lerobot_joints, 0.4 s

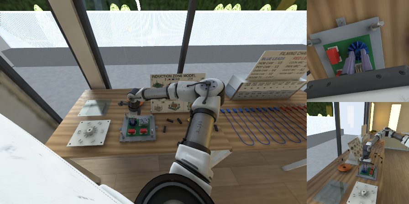R joints 8 106 -108 108 -75 59 -25, 574 353 52, -9 15 -98, 88 47 -1, 16. Torso joints 671. Base. Camera 245 36 629, 66 32 -68, 44 -90 0
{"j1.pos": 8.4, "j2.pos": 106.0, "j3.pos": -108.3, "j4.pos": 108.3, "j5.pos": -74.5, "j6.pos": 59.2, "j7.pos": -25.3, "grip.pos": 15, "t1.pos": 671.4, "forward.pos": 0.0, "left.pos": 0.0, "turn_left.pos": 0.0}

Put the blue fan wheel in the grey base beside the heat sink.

{"j1.pos": 8.1, "j2.pos": 105.2, "j3.pos": -109.2, "j4.pos": 108.1, "j5.pos": -75.6, "j6.pos": 58.5, "j7.pos": -25.0, "grip.pos": 0, "t1.pos": 671.4, "forward.pos": 0.0, "left.pos": 0.0, "turn_left.pos": 0.0}
